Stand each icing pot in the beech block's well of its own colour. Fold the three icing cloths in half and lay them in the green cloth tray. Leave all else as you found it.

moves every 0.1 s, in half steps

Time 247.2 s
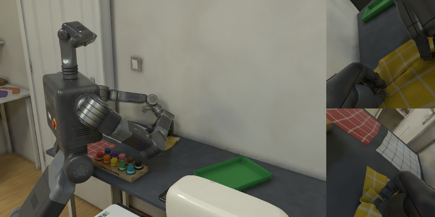C520 R481705651500600501426499568000t518549620i516561626m504553625r487550622l473552609e487660561 L503705686501600500417501555000t516453621i525445626m504444624r488449622l472448609e410641690

R499490496l500499500 L492498496i494521491m500508497r500501500
R499480496i504476490 L493488498l501501500
R499470498m500491495 L495474498
R499460498 L499460496t504476486i494522490m501508496r500501500
R499458496 L499456496501500502500l500501500
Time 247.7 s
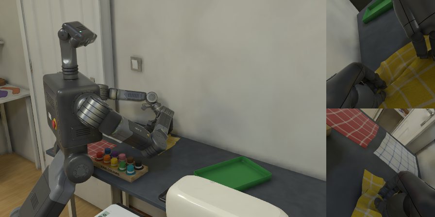C520 R481699651500600501426499568000t519549620i518561627m504552625r487550622l473551609e488658561 L502700685500600500417500555000t515453621i525445626m504444625r488450622l473448609e408639691

R499456496t500521488 L499454496
R500456494498500501500t500521489 L499456496t504476487
R497454491 L495456493500498500500
R496456489m501492496r500499500 L494456489
R493458487500498500500t500521488i501475490 L492456488500498500500m500508496
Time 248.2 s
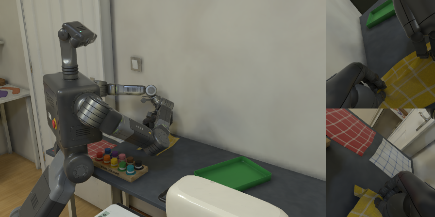C520 R481688650500600500426500568000t519549620i518562627m503552625r487550622l473551609e491655561 L501689684499600500416499555000t515453621i523445626m504444624r488451622l472449609e407635694

R492458484m501491495 L492456488500496500500
R491458482500498500500l500499500 L488458485500496500500e488478513
R493460479t500521488i490481492r500499499 L488460483501496502500t505475486i496523490
R493460479500498500500 L488460483501494502500
R490460478500496500500 L487460481500494500500r500501500
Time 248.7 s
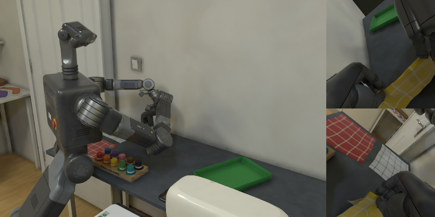C520 R479677645500600500425500566000t515551620i523557626m502554625r487549622l472550609e494653559 L499678681498600500414498551000t514453621i522445627m503445624r488451622l472449609e403629697

R490464478i496478491m502489495r500499500 L486462484500496500500l500501500
R491468482498498501500i498478490 L486466486500496500500
R495474485498498501500m503488494r500498500l500499500 L489474487500496500500
R495478487500498500500t504521488i496478490m503488494 L493480487
R497486491 L497484492500498500500
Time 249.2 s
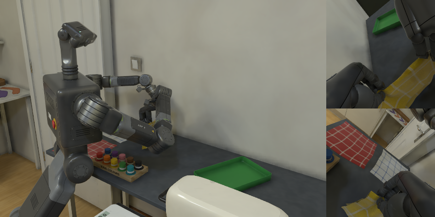C520 R477670641500600500423500564000t515551620i522557626m503555627r487549622l472549609e496652558 L496671677499600500412499548000t514452621i522445627m503444624r488452622l472450609e400627698

R497490492 L498488494
hold
hold
hold
hold
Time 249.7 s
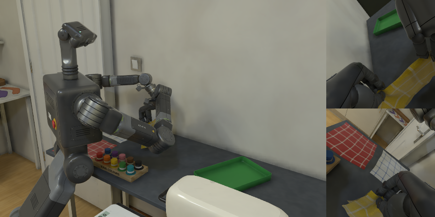C520 R477669641500600500423500564000t516550620i524557626m504555627r487549622l472549609e496652558 L495670677499600500412499548000t514452621i522445627m503444624r488452622l472450609e400626699

hold
hold
hold
hold
hold
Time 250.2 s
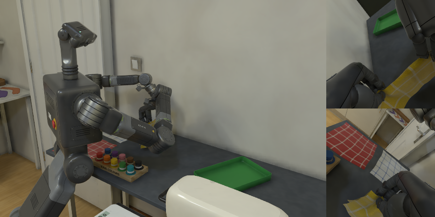C520 R477669641500600500423500564000t516550620i524557626m504555627r487549622l472549609e496652558 L495670677499600500412499548000t514452621i522445627m503444624r488452622l472450609e400626699

L499498498
hold
hold
hold
hold
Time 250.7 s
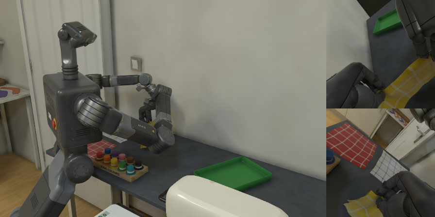C520 R477669641500600500423500564000t516550620i524557626m504555627r487549622l472549609e496652558 L495670677499600500412499548000t514452621i522445627m503444624r488452622l472450609e400626699

hold
Lm501509496
hold
hold
hold
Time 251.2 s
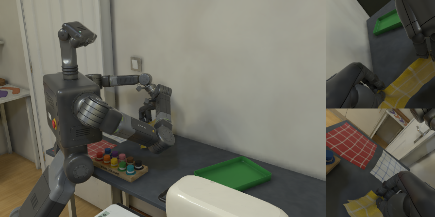C520 R477669641500600500423500564000t516550620i524557626m504555627r487549622l472549609e496652558 L495670677499600500412499548000t514453621i522445627m503444625r488452622l472450609e400626699

hold
hold
hold
hold
hold
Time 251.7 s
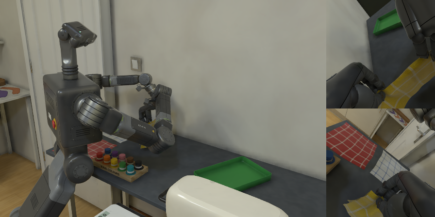C520 R477669641500600500423500564000t516550620i524557626m504555627r487549622l472549609e496652558 L495670677499600500412499548000t514453621i522445627m503444625r488452622l472450609e400626699

hold
hold
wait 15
B500500497
B501499485
B503499468
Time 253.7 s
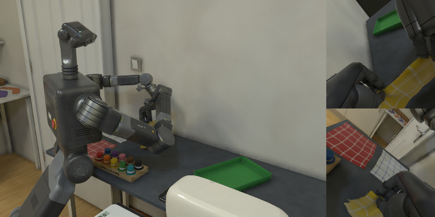C520 R478669640500600500424500565000t516550620i524557626m504555627r487549622l472549609e496652556 L497670675499600500413499549000t514453621i522445627m503444625r488452622l472450609e402626699

B504498452
B505497441
B505497436
B505497435
B505497439
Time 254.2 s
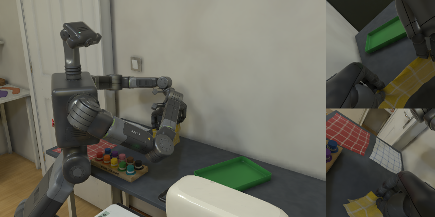C520 R495669622500600500440500580000t516550620i524557626m504555627r487549622l472549609e494652537 L521670653499600500426499567000t514453621i522445627m503445625r488452622l472450609e433626696

B504498450
B503499464
B501499481
hold
B500500499
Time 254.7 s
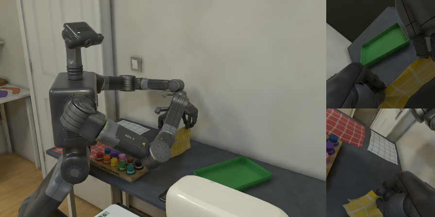C520 R501669611500600500450500587000t516550620i524557626m504555627r487549622l472549609e491652527 L531670639499600501434499575000t514453621i522445627m503445625r488452622l472450609e448626692

B500500498
B501500496
B501500494
B501500492
B500500491
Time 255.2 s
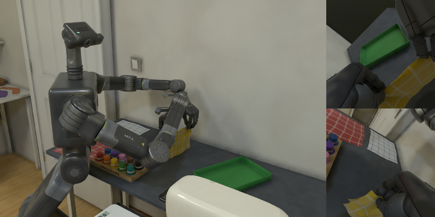C520 R502669610500600500451500587000t516550620i524557626m504555627r487549622l472549609e490652525 L532670637499600501435499576000t514453621i522445627m503445625r488452622l472450609e451626691

B501500490
B501499488
B501499487
B501499486
B501500486
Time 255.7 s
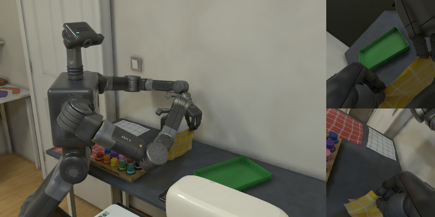C520 R504669605500600500455500590000t516550620i524557626m504555627r487549622l472549609e489652522 L536670631499600501439499579000t514453621i522445627m503445625r488452622l472450609e457626689

B501500485
B501499484
B502499483
B502499483
B501499482
